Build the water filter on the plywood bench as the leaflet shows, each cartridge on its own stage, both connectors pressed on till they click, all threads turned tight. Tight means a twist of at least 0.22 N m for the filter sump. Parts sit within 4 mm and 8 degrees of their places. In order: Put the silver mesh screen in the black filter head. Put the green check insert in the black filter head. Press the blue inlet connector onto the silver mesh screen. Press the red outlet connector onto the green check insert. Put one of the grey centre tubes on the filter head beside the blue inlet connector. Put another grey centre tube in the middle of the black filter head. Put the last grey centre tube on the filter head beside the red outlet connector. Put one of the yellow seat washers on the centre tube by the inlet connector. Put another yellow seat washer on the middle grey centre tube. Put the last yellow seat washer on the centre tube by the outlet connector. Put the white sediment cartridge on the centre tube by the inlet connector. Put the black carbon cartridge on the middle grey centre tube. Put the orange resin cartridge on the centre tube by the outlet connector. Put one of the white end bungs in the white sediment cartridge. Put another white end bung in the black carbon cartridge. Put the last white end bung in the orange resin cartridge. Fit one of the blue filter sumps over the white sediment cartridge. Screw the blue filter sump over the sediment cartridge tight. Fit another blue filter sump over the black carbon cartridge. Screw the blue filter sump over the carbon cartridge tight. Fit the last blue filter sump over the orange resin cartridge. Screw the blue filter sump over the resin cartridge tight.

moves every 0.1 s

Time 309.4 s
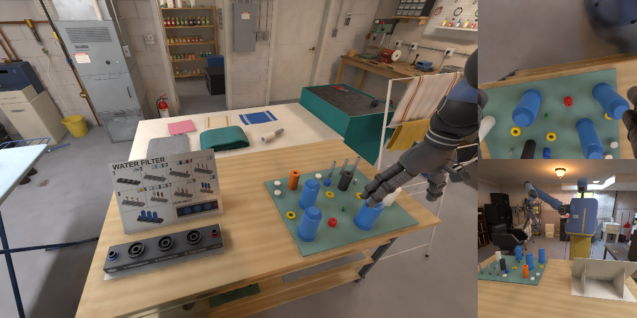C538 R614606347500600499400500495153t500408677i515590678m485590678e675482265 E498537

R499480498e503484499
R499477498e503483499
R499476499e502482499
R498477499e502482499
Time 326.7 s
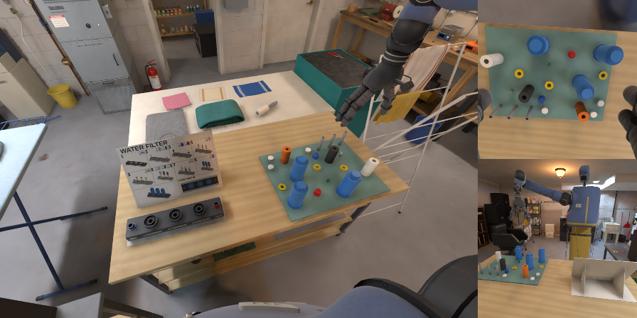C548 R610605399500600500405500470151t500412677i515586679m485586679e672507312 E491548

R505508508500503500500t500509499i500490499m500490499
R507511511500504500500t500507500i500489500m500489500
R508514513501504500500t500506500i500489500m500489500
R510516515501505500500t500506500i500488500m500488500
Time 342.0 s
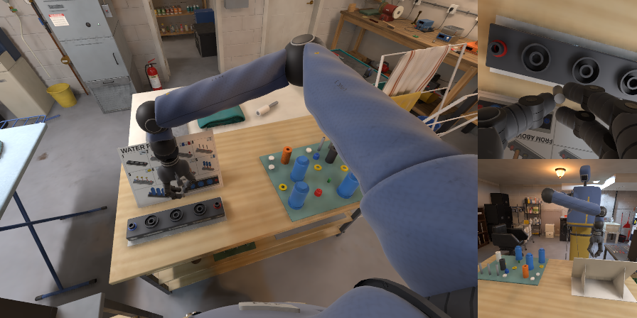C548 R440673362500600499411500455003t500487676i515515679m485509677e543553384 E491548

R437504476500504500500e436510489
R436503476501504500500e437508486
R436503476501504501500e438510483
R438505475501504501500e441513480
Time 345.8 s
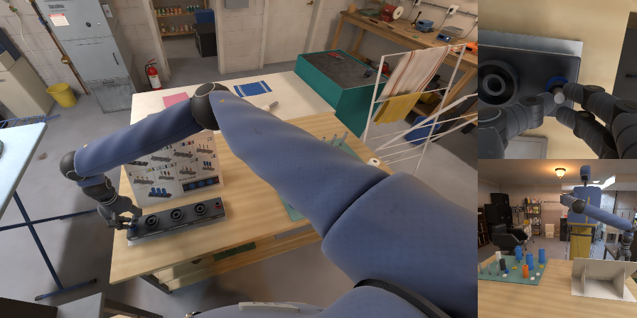C548 R388700342500600500406500467003t500487677i515515679m485509677e486573363 E491548

Rt500498500i500502500m500503500
Rt500496500i500503500m500504500
Rt500495500i500504500m500505500
Rt500492500i500508500m500509501
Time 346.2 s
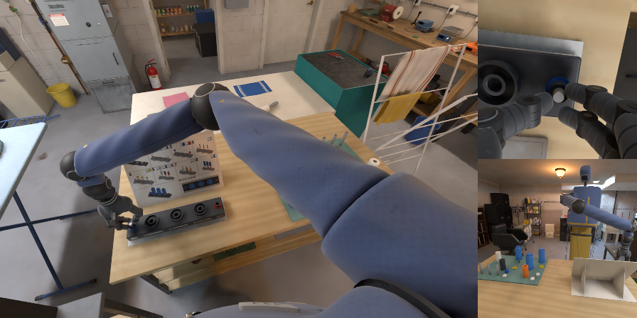C548 R388700342500600500406500467010t500483677i515518679m485512677e486574363 E491548

Rm500509501
Ri500502500
Ri500499499
hold
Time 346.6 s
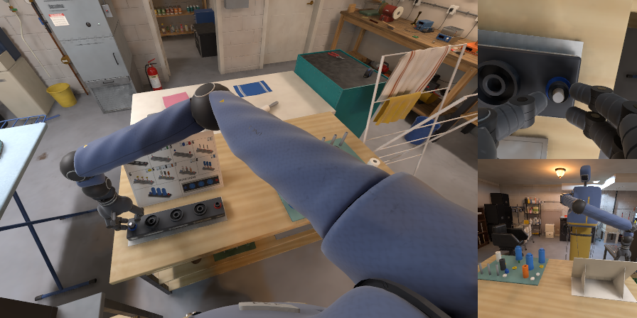C548 R388700342500600500406500467023t500477677i515523678m485521678e486574363 E491548

hold
R500491499t500497500i500502500m500503500
R501483499
R505473501e505483506
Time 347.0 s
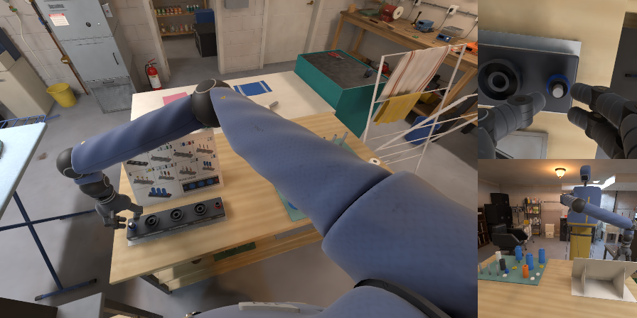C548 R389696342500600500406500467027t500474677i515524678m485524678e487572363 E491548

R511467502e512477510
R523464505
R535466509500501500500
R545473512500502500500
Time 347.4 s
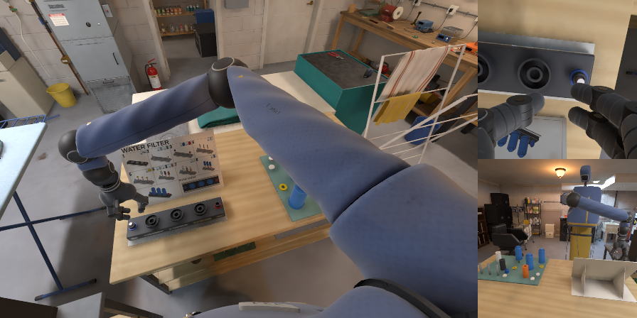C548 R398682345500600501405500467028t500474677i515524678m485524678e497561370 E491548

R553479514e548481522
R556487515499502499500e546469519
R557493515499502499500e548473518
R557496515499502499500e553487516
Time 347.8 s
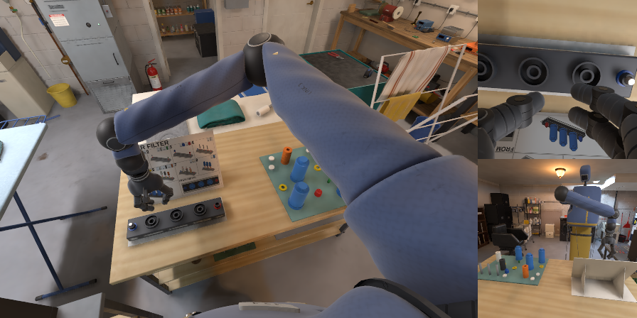C548 R421677352499600501405500470028t500474677i515524678m485524678e518551379 E491548

R558495516499502499500
R558497516499502499500
R558498515500502499500
R556497515500502499500e556492506
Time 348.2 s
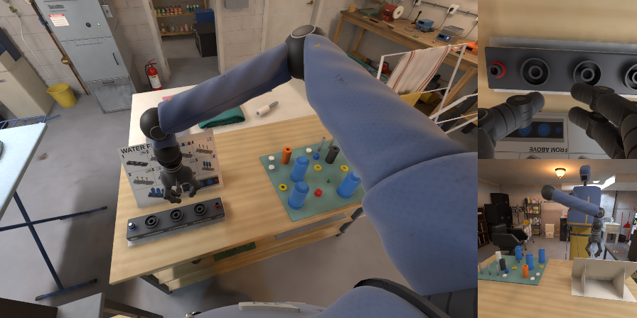C548 R450675360499600500404499473028t500474677i515524678m485524678e543548384 E491548

R556496514e556491503
R556496515500502499500e560494501
R556497515e559495498
R556497515499502499500e558495495
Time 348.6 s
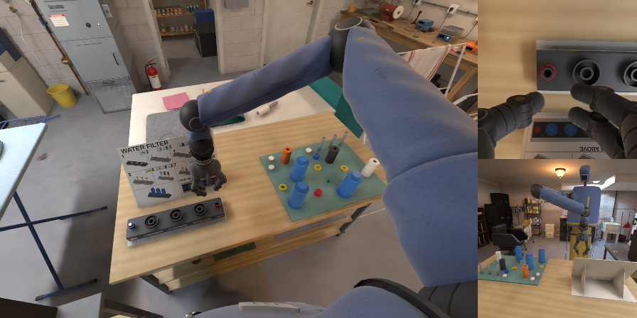C548 R471674366499600500403499475028t500474677i515524678m485524678e568545385 E491548

R557497515499502499500e559496492
R555496515500502499500e558494490
R556496515500502499500e557495487
R556496514500502499500e557495484
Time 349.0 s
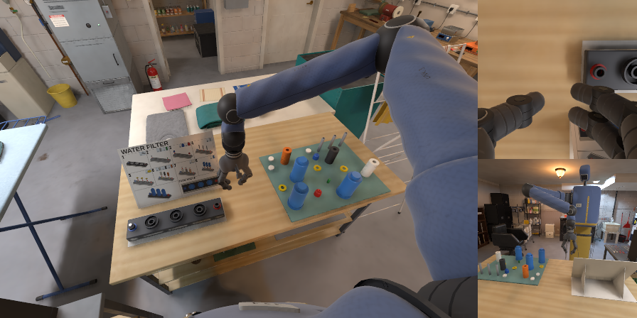C548 R500673374500600500402500479028t500474677i515524678m485524678e594542380 E491548

R556497514500502499500e557497481
R557496515500502499500e558495478
R556496515500502499500e555496476
R555495515e551496475
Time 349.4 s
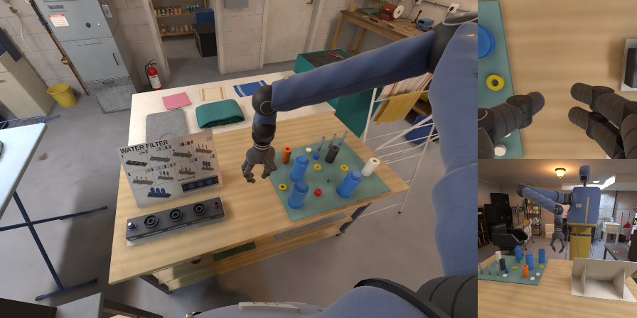C548 R525671381499600500402499482028t500474677i515524678m485524678e618539371 E491548

R557496515500502499500e551498472
R556496515e548500471
R555497514500502499500e548507469
R556495515e544507468
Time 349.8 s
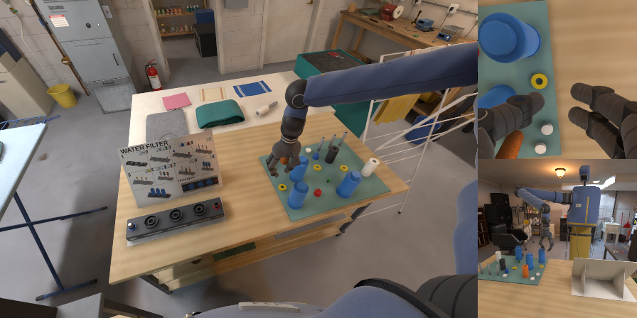C548 R550670389499600499401499484028t500474677i515524678m485524678e640540358 E491548

R556496514500502499500e540504468
R555496515501503499500e534501470
R555497515e532501470
R556499515500502499500e528502472
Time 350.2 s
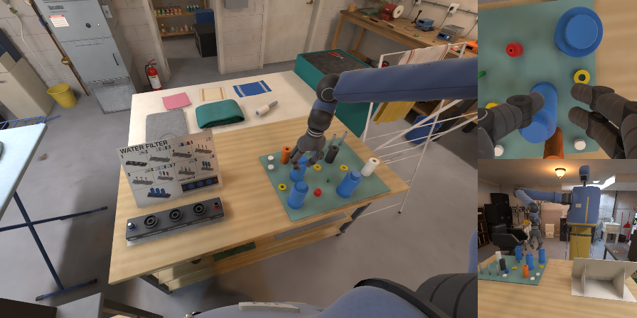C548 R572669396500600500401500487028t500474677i515524678m485524678e656540344 E491548

R556501514e527504472
R555505514500502500500e522506475
R555510514501502499500e519508478
R552517514501502499500e514509484
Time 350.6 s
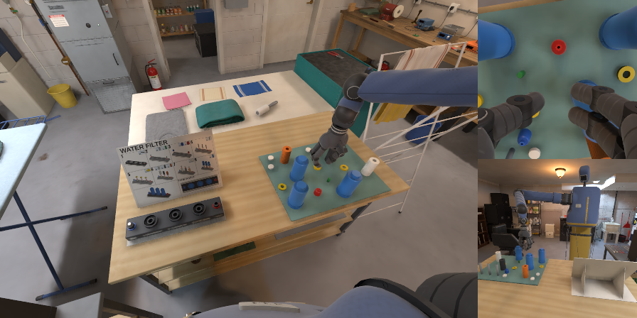C548 R600673403499600499401499490028t500474677i515524678m485524678e666543333 E491548

R548524513
R540533510501501499500
R530538508501501499500
R518536504501501499500
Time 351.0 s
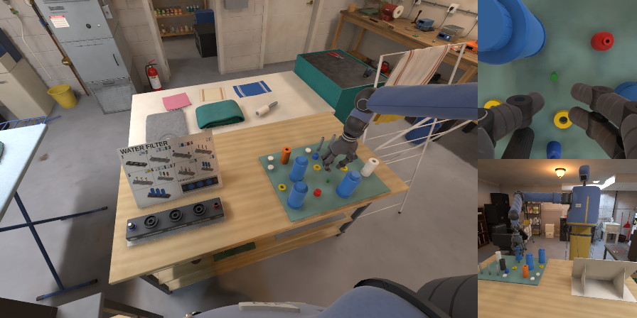C548 R616690408500600499400500492028t500474677i515524678m485524678e669549330 E491548

R508530501
R501518500
R499509499
R499505499
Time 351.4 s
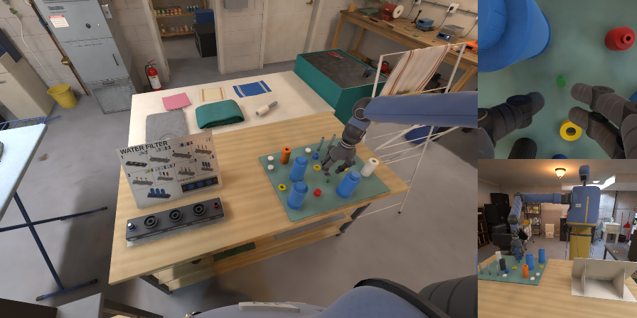C548 R618697409500600500400500492028t500474677i515524678m485524678e668553331 E491548

R499504498
R499502499
hold
hold
hold
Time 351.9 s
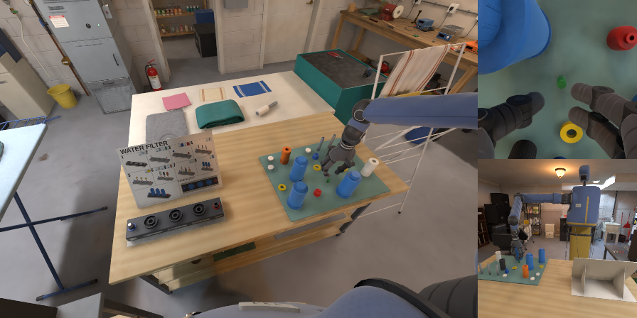C548 R618699409500600500400500492028t500474677i515524678m485524678e668554332 E491548

hold
hold
R497498498
hold
hold
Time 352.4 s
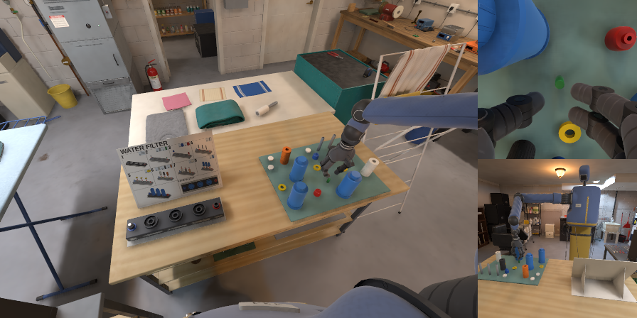C548 R617699409500600500400500492028t500474677i515524678m485524678e668554332 E491548

R499498499
hold
R499499499
R499505498
R499513497
R498518497
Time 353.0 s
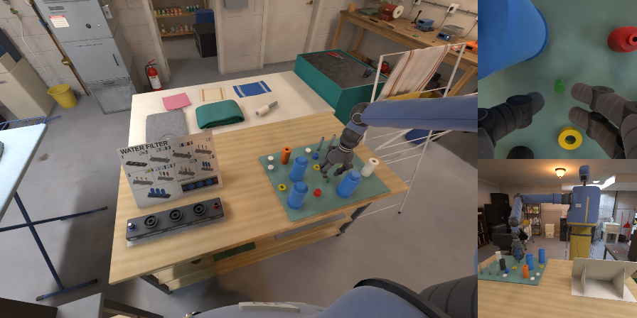C548 R617703408500600500400500492028t500474677i515524678m485524678e667555333 E491548

R498518498
R499514498
R500508499
R500503498
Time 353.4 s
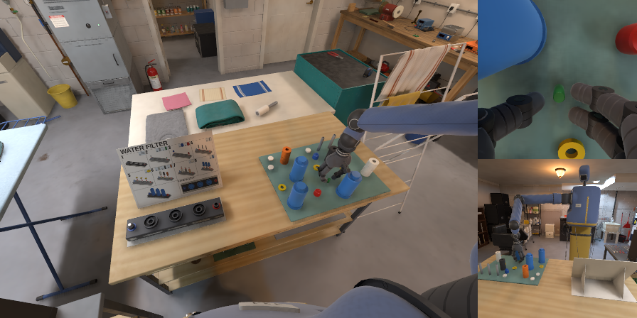C548 R617709408500600500400500492028t500474677i515524678m485524678e665558334 E491548

hold
R499498499
hold
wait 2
Rt500506500i500495500m500495500
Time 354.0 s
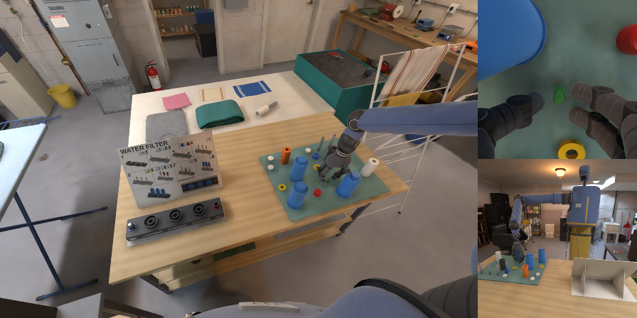C548 R617709408500600500400500492028t500474677i515524678m485524678e665559334 E491548

hold
Rt500506500i500495500m500495500
Rt500506500i500495500m500494500
Rt500506500i500495500m500495500
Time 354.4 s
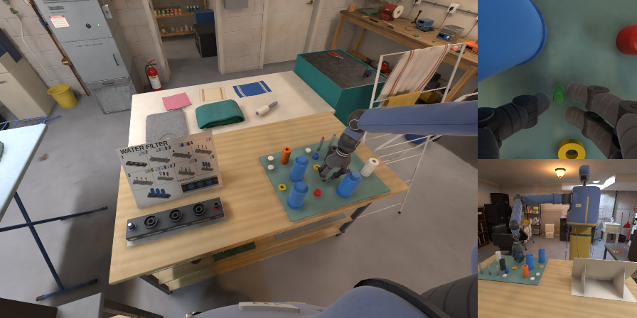C548 R617709408500600500400500492015t500481677i515519678m485518678e665559334 E491548

Rt500506500i500495500m500494500
Rt500506500i500495500m500494500
Rt500501500i500499500m500494500
Rt500500499m500494499
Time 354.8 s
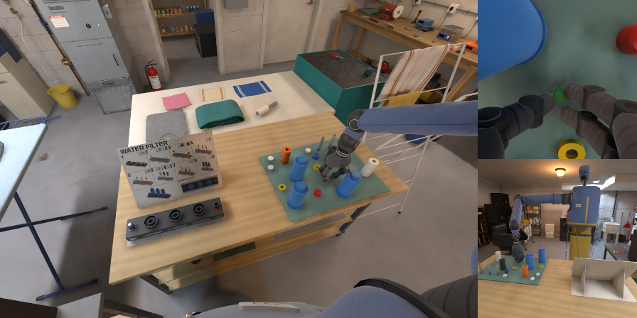C548 R617709408500600500400500492005t500486678i515515679m485511678e665559334 E491548

Rt500504498i500497499m500499499
Rt500507498i500496499m500499499
hold
R499494499t500504499i500495498
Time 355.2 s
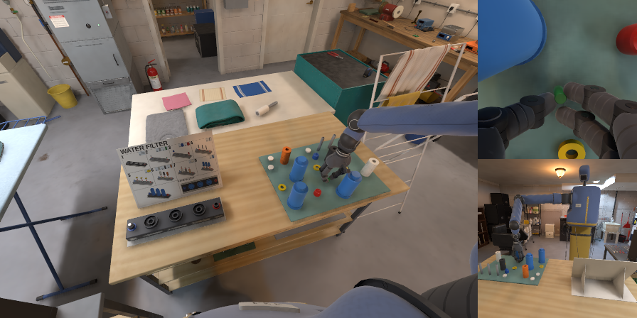C548 R617709408500600500400500492003t500488677i515516679m485509677e665559334 E491548

R499487499
R498478498
R496469497e504487496
R491460497
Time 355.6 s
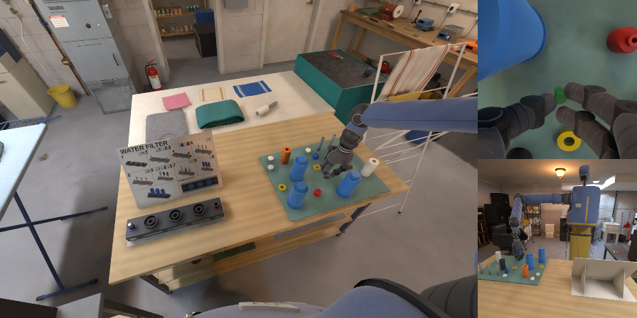C548 R616701407500600500400500492002t500488677i515516679m485509677e667555331 E491548

R483454495
R475455492499499500500
R467459491
R461466489499499500500e493488509
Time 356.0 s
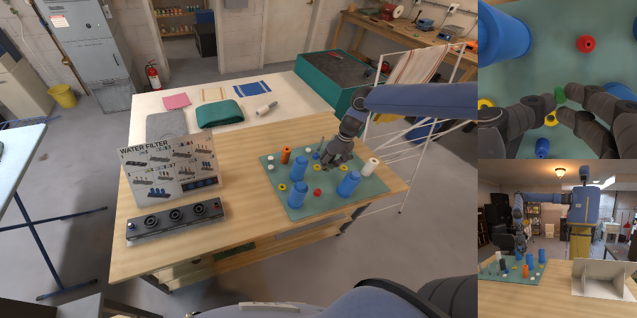C548 R606682405500600501400500491002t500488677i515516679m485509677e669548330 E491548

R455471488499498500500e489487514
R452477487
R450482486499498500500
R449486485e482495521
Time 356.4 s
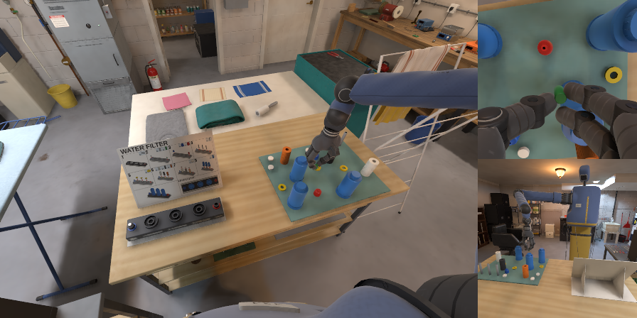C548 R586672400500600500401500488002t500488677i515516679m485509677e663544337 E491548

R449490486500498500500e479495523
R448492486500498500500e476496525
R448494485499498500500
R448496485499498500500
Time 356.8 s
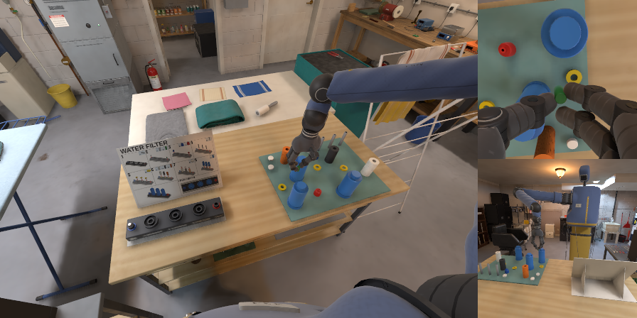C548 R567668394500600501401500486002t500488677i515516679m485509677e652541348 E491548

R448499485e471501526
R448499485500498501500e469501525
R448499485500498501500e466503525
R448499485500498500500e463503526
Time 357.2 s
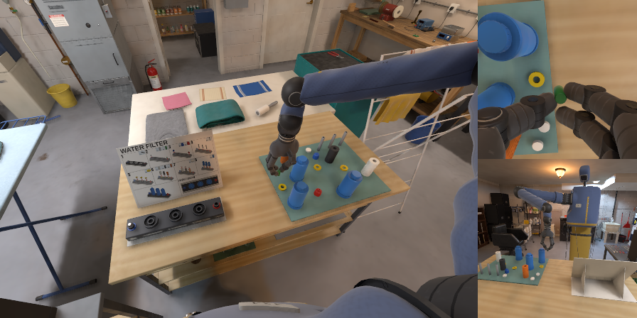C548 R542668387500600500401500483002t500488677i515516679m485509677e637541360 E491548

R447499485500498500500e462504525
R448499486500498501500e462503522
R449500485e460504521
R449499485500498500500e458502521
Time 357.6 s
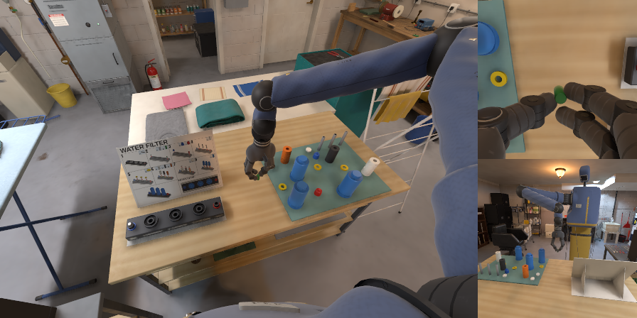C548 R519668381500600500402500481002t500488677i515516679m485509677e617541371 E491548

R448500485e455505520
R448501486500498501500e456506517
R449505485500498501500
R451510485500498500500
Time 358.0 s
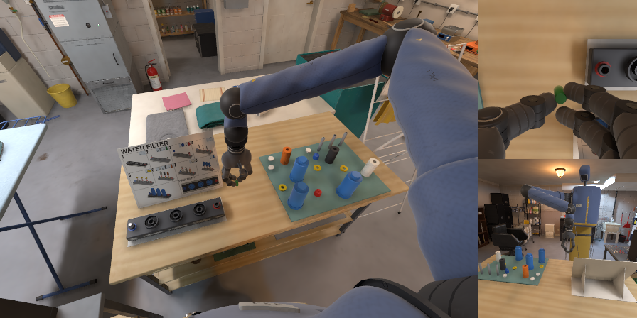C548 R499670376500600500403500478002t500488677i515516679m485509677e595545380 E491548

R452516486500498500500
R458523488e460520509
R468530490500499501500
R481529493
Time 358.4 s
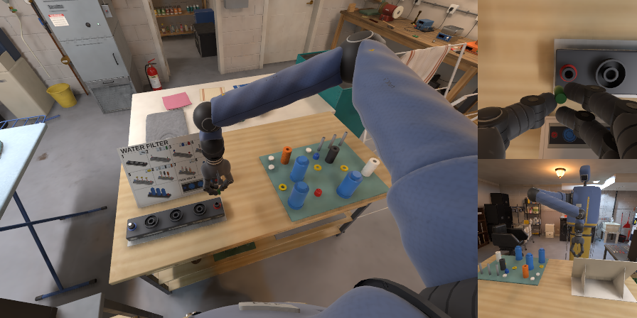C548 R479681370501600499403501475002t500488677i515516679m485509677e576553384 E491548

R491522497
R497515498
R499509499
R499505498
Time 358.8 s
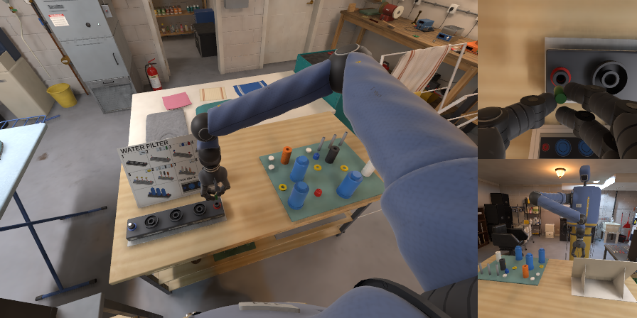C548 R477689369500600499403500475002t500488677i515516679m485509677e573559384 E491548

hold
hold
hold
hold
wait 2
